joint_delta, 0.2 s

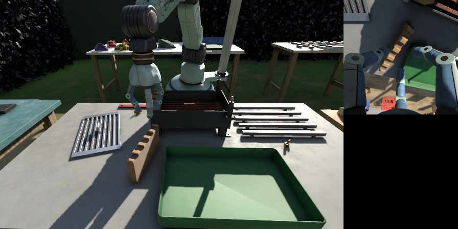R joints 28 26 77 6 67 -100, 489 -261 182, 2 -1 -100, 34 94 0, 50, tips 0 -33 146, 29 17 146, -28 16 146. Torso joints 163. Base. Camera 996 -228 451, -86 8 -50, 10 99 -2

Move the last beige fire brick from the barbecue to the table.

R522411614505483439501t500499500i500500500m500500500
